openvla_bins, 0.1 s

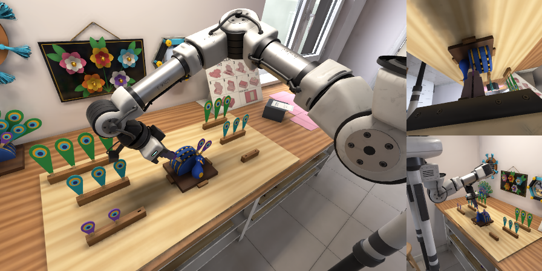R -103 59 572, 44 42 79, -59 -53 61, 1. Base. Camera 527, 8 -80 -59

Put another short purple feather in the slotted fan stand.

131 131 132 128 128 128 0 128 128 128
